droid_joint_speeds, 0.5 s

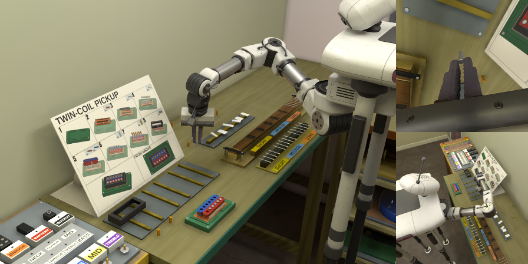R joints 34 109 -89 116 -79 90 -41, 652 154 101, 10 -15 -98, 85 53 0, 7. Torso joints 661. Base. Camera -175 1440 910, 48 -75 -45, -83 -55 3

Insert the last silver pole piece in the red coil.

[-0.54, 0.03, -0.01, 0.02, 0.17, 0.04, 0.92, 0.94, 0.000, 0.000, 0.000, 0.000]
